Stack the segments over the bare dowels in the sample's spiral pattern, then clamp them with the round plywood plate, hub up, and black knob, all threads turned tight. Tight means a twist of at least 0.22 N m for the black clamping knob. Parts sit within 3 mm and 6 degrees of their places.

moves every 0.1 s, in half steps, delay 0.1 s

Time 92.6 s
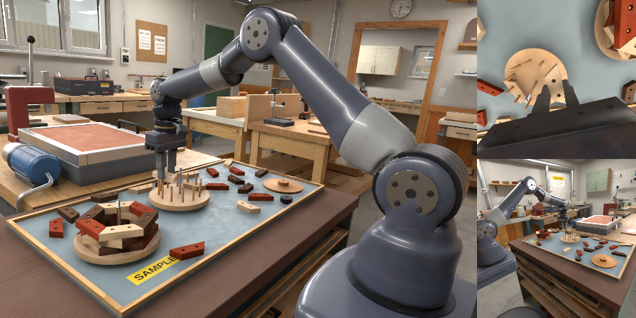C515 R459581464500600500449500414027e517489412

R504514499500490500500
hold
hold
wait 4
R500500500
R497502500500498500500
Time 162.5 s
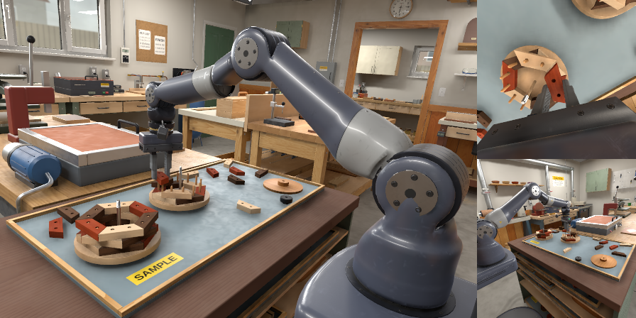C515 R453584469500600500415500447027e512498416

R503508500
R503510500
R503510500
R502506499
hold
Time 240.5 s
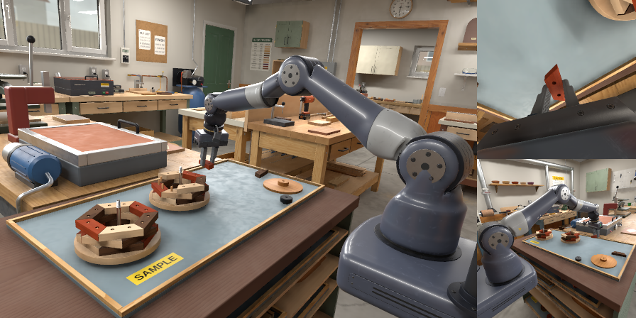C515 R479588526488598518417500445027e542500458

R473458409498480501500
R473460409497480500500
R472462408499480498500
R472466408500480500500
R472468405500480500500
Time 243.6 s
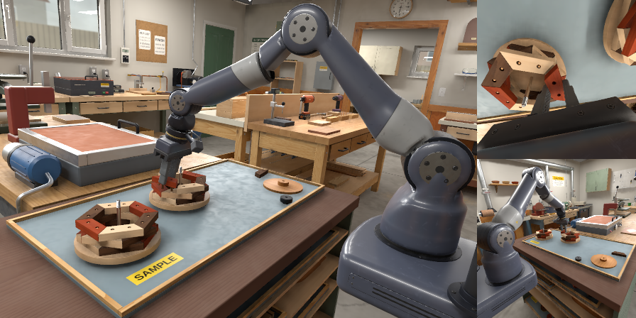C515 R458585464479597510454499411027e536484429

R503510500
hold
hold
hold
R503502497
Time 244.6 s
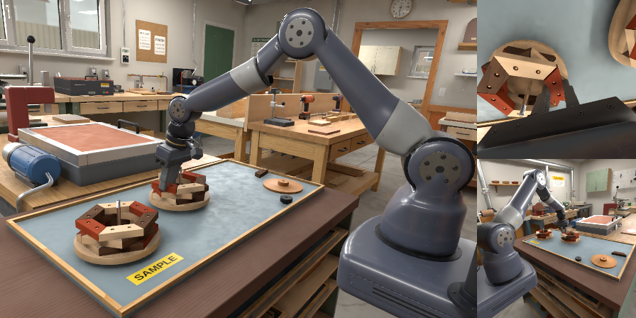C515 R458588464479597510454499411027e535486430

hold
R503498497498500501510
R503498497498500501507
hold
hold
R503478500
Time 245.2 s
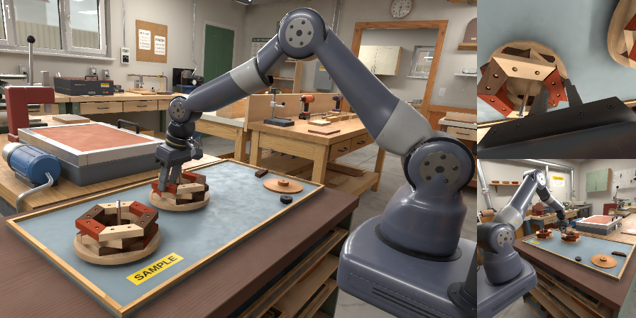C515 R458589464478597509454498411034e535485430

R501442502500498500500
R513422515502490499516
R536428541503476495500
R554448564506466492500
R563470578506462492500
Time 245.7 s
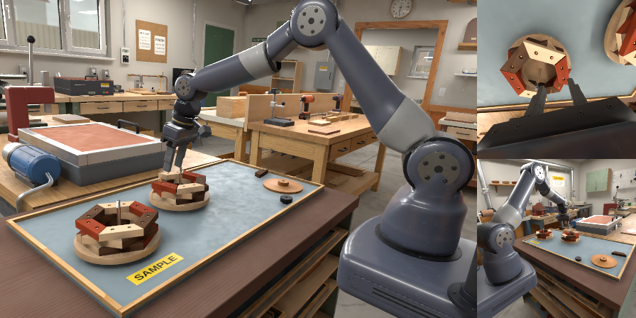C515 R464573472480598508469502405050e543478431

R567488582505462490500
R568496584503464492500
R569502581505464493500
R569506581505462493500
R569510581503462492500
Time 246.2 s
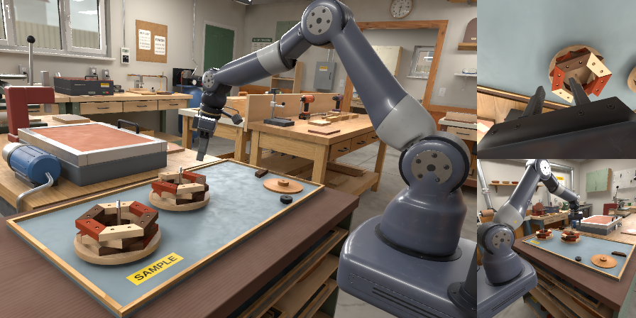C515 R482572494485599505504506400050e550478442

R567514582503464492500
R567516579503464492500
R567516582503462492500
R567518579502462493500
R567522579502462493500
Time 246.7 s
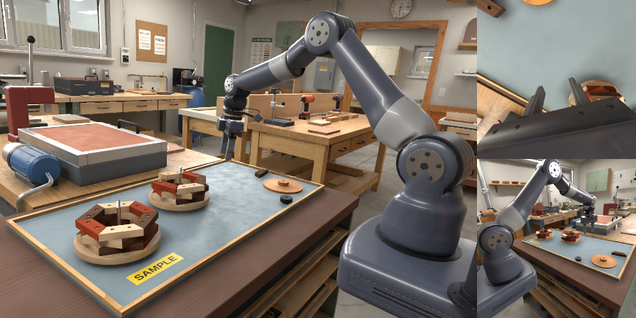C515 R503577518491600502542506410050e555483455

R566522578503464495500
R566524581503462495500
R564526579502462493500
R565530576501464492500
R565532576500462494500
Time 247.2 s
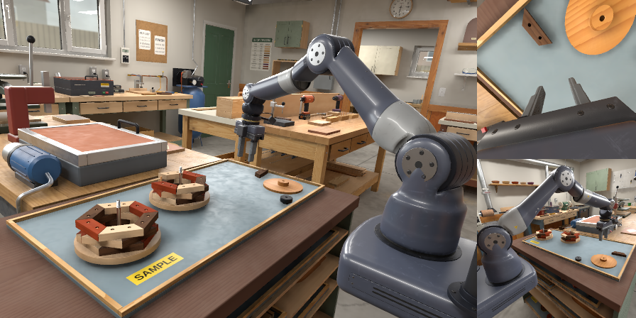C515 R518584538496600501569504428050e561495469

R563536575500462494500
R557544567500464494500
R546554555499468496500
R533554538500476497500
R516544515
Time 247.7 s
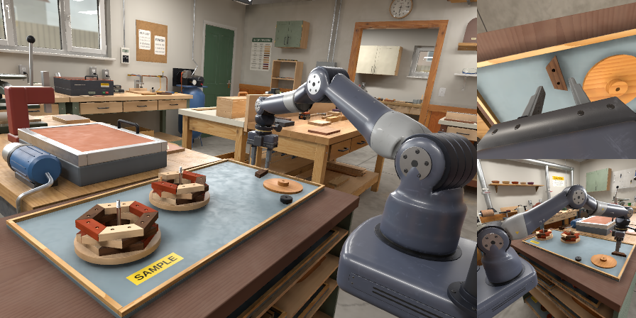C515 R532597554499600498588500452050e565514481

R504530502502498499500
R500518497
R499510498
hold
hold
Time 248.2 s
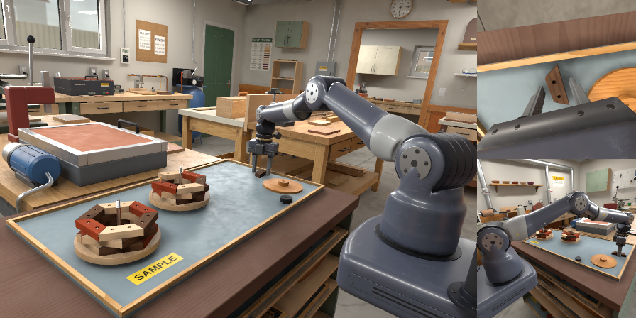C515 R533603555500600499588499453050e564517482

hold
hold
R500498497
R499498496
hold
hold
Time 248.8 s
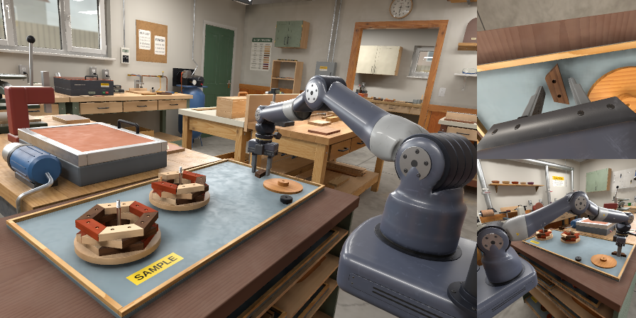C515 R532602554500600499588500453050e564517482

hold
R502498499500500500460
R502498499500500500460
R502498499500500500460
R502498499500500500463
hold
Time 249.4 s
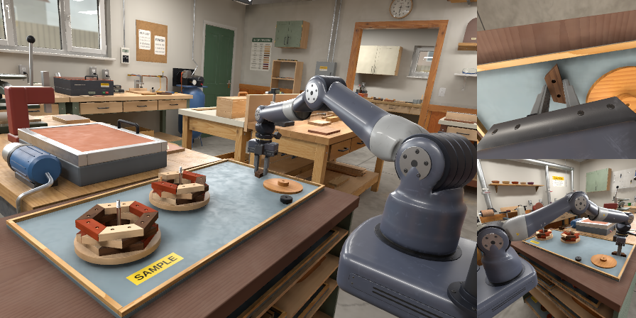C515 R532602555500600499588499453027e564517482

hold
R495488491501506502500
R483468480501520502500
R465454464500536500500
R447452446498550501500
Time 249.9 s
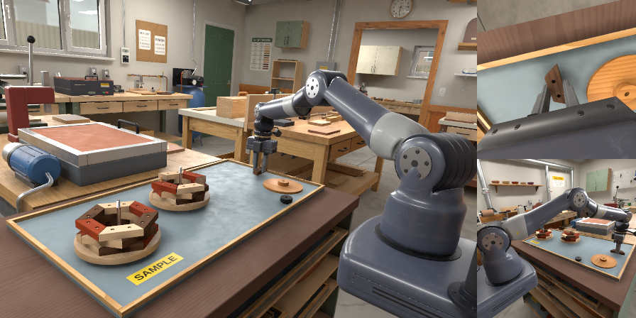C515 R528597551500600499581500441027e563511479

R435456435498560501500
R429456429500564500500
R429460429500566500500
R428460427498566501500
R428464427498566501500
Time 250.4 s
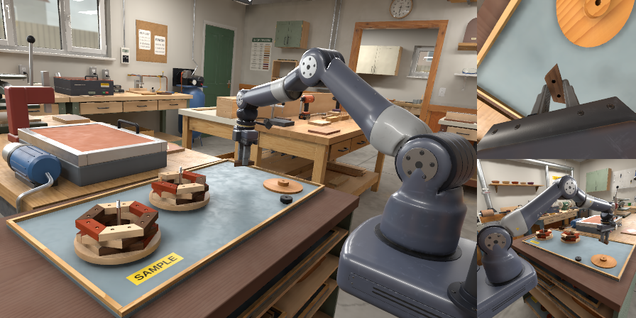C515 R509586533499600500533500406027e554498467

R428466427498566501500
R427466426498566501500
R428468427500566500500
R430470426500566500500
R428472427498566501500
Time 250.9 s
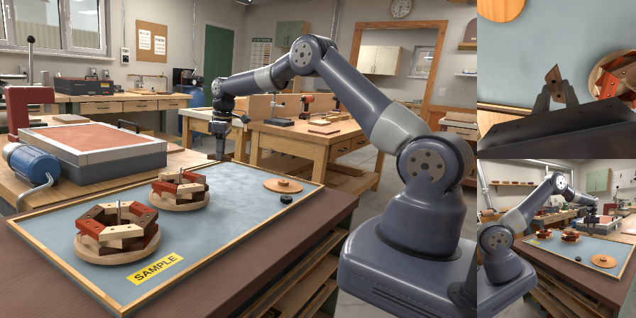C515 R488577513500600500472500404027e546493456

R427474426498566501500
R427480426498566501500
R427482426500566503500
R427486426501566502500
R425492424500566500500
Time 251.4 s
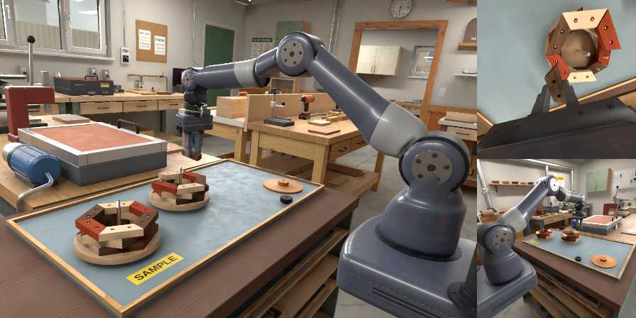C515 R467572493500600501421500439027e536496445

R427502426498566501500
R433518433498564501500
R444538443498560501500
R464548462500546503500
R485544483501528502500
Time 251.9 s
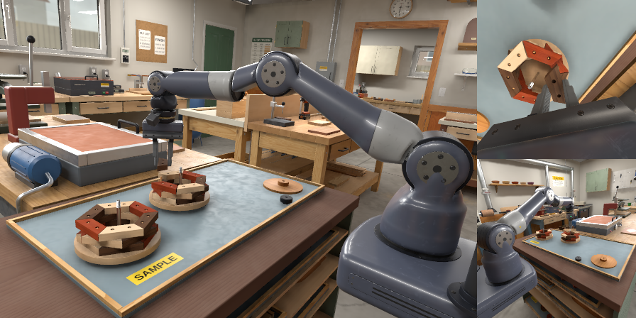C515 R450579477500600501401500490027e525508438

R500528497500514500500
R503512500
hold
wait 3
R504498502
R505498503
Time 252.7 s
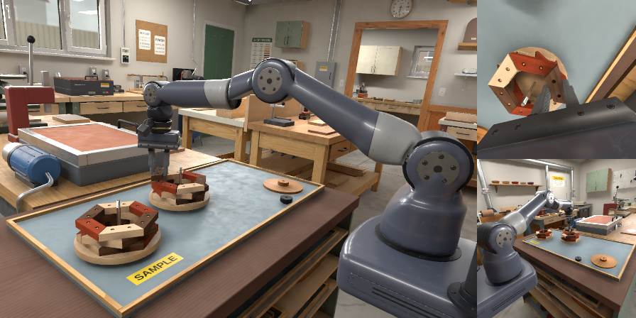C515 R450583476500600501400500496027e524510438

hold
hold
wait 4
R501500502500500503500
R503502503501500504500
R503504503
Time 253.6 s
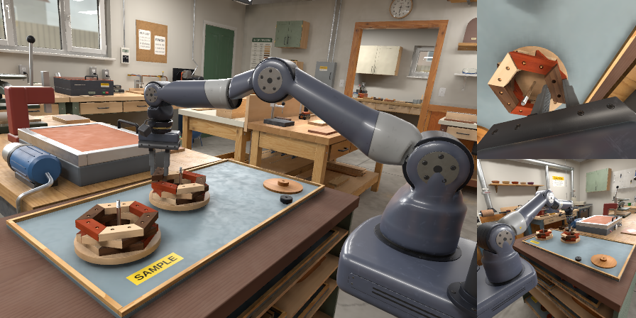C515 R450584477499600501400499496027e525508439

R503504500
R503506500
R506504500
R506506500
R503508500
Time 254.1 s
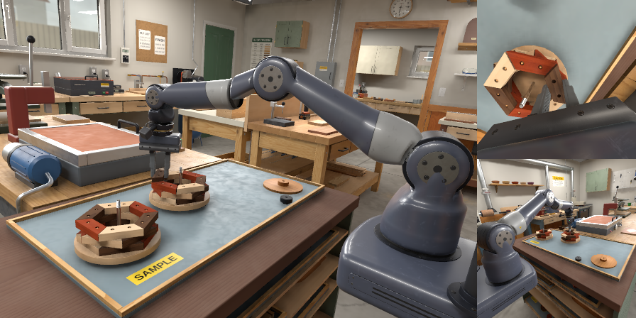C515 R450586477499600501400499496027e525508439

hold
R503500500
R503498500
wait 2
R502502499
R500506500
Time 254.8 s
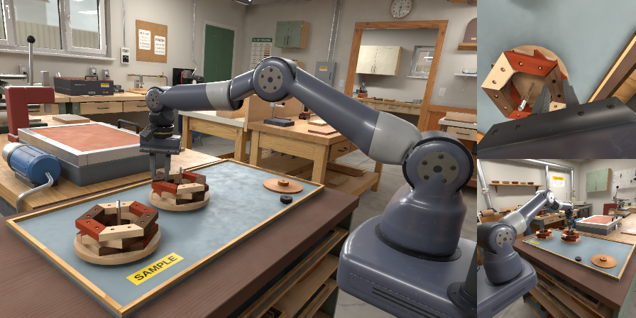C515 R450587477499600501400499496027e525509439

R500506500
R500506500
hold
hold
R502500499498500501510
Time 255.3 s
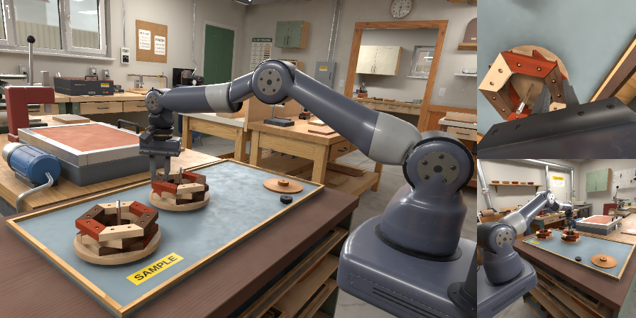C515 R450588477499600501400499496027e524510439

R502500499500500503507
R503500500
R503498500500498500500
R503492500
R503464500500500500500
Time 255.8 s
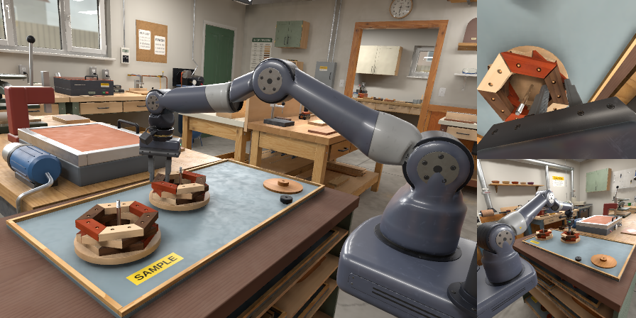C515 R450589477499600501400499495034e524510439

R507432502500500500522
R525424510
R547438523
R571462536
R588486542
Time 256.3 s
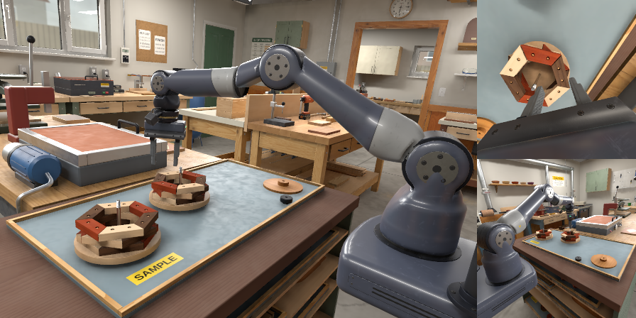C515 R457573480498600501400498495056e532496440

R595500544
R595504544
R595506544
R596506546
R596508546
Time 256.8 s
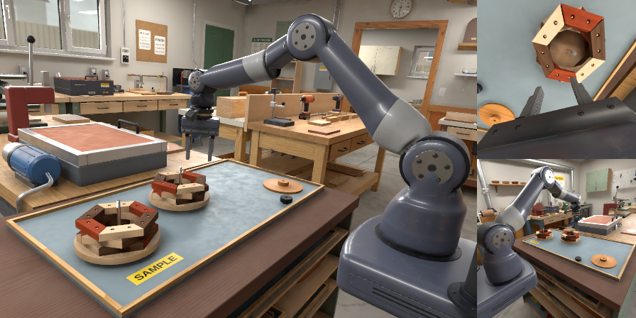C515 R482574492498600501400498495056e546482444

R596510546
R593512546500502497500
R592514544
R595516544502500499500
R595514544
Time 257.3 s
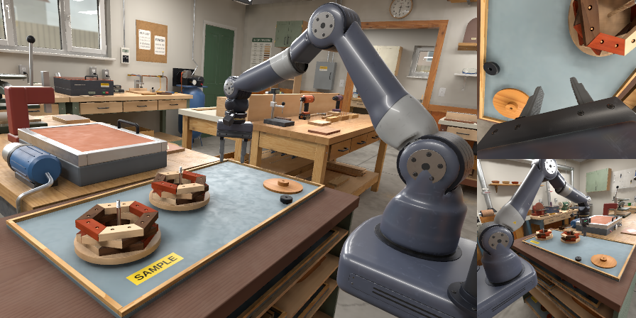C515 R508578504499600501400499496056e558477450

R592516544
R592520544
R594522543
R591524543
R588530542500500497500
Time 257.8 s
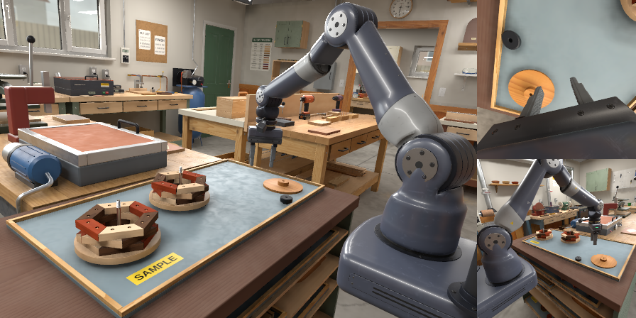C515 R535584518499600501400499496056e569476457

R585538539
R567548531
R544554520
R521548508
R507534502
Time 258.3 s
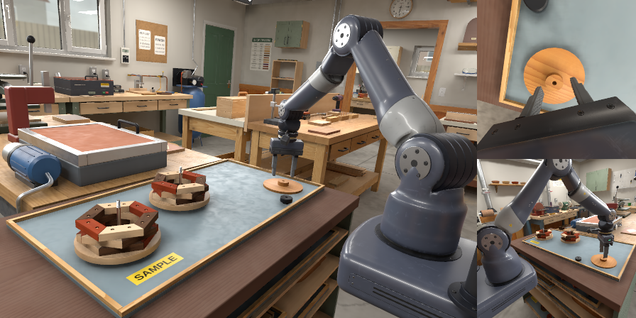C515 R551596525500600501400500496056e574482466

R502522499
R502512499
R500504497
hold
hold
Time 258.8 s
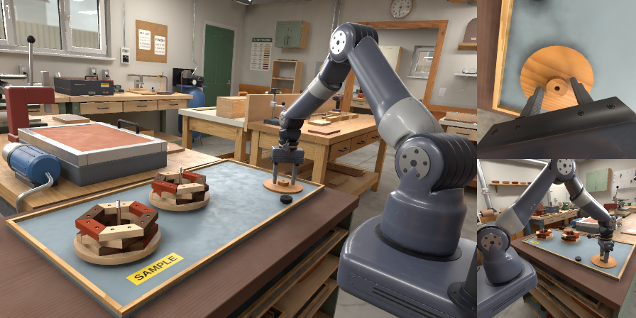C515 R551601525500600501400500496056e573484467

hold
hold
hold
R499498498
hold
hold
R502500499
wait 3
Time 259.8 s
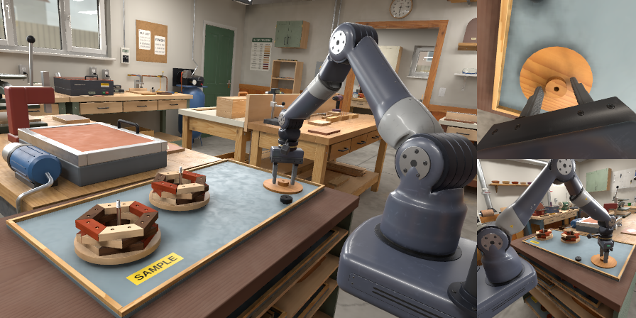C515 R550601525500600501400500496056e573484467

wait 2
R502498499500500500460
R502498499500500500460
R502498499500500500460
R502498499500500500460
R502498499500500500490
R502498499500500500490
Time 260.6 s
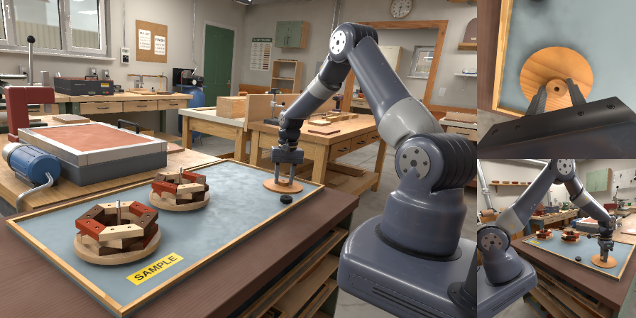C515 R551601525500600501400500496042e573484467

R492484494500498500490
R478460487500492500500
R456446477501486502500
R436446466500482500500
R423452458500478500500
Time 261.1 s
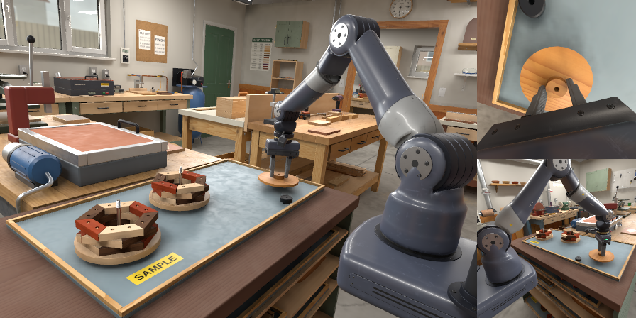C515 R541591520500600501401500486042e570479461

R418456458500476500500
R418458458498476501500
R418460458498478501500
R419464457500478500500
R418464455500478500500
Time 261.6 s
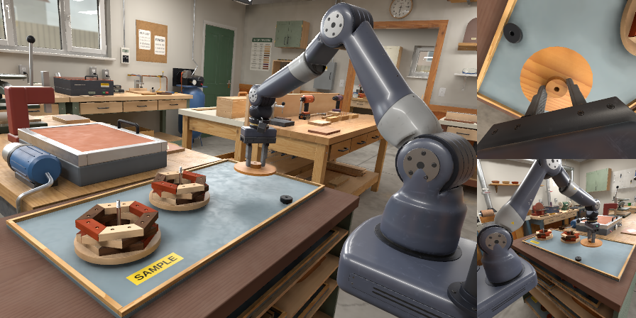C515 R516579508500600501407500463042e561476452

R416464456500478500500
R416466456498478501500
R416470456498478501500
R418472458501478502500
R427480463501480502500
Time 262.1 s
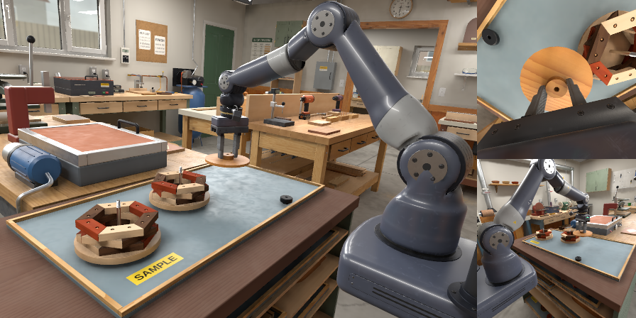C515 R494572498500600501416500446042e552478445

R447492470500484500500
R469500482498490501500
R489498494
hold
hold
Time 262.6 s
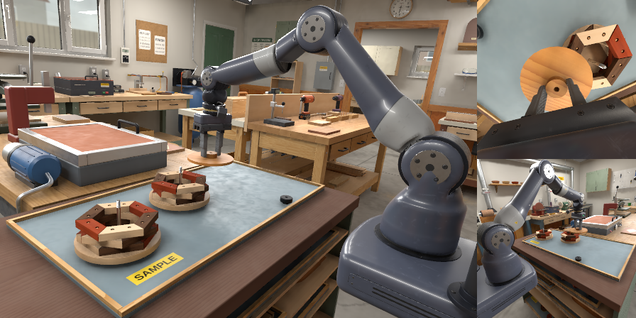C515 R486571493499600500421500439042e548481444

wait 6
R503498500
hold
hold
hold
R479500479
R453500459
R444500451
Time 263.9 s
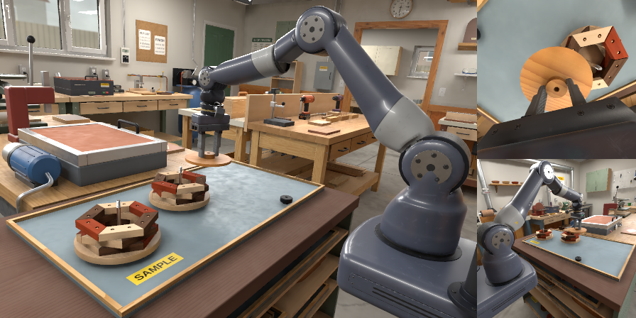C515 R481571489499600500421500439042e545482442

R445500453
R445502453
R448502456
R464502468
R481500482
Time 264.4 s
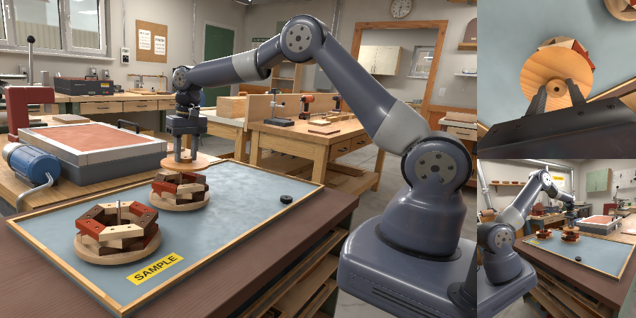C515 R466572478499600501421500439042e537488437

R495502494
R502502499
R503504500
R503506500
R503510500
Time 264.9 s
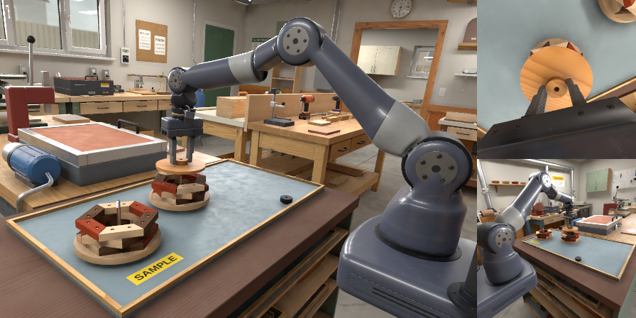C515 R465574477499600501421500439042e536489437

R503510500
hold
hold
hold
R503512500
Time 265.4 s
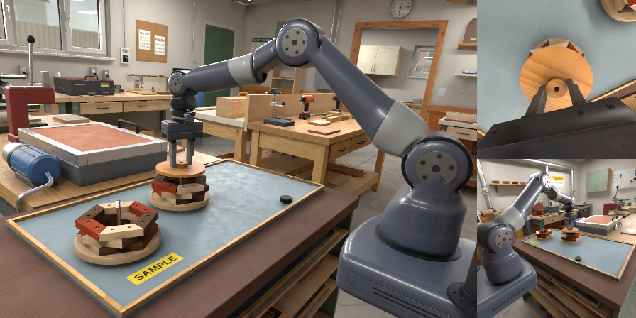C515 R465575477499600501421500439042e536489437

R503526500
R503532500
R503526497
R502518499
R504512499
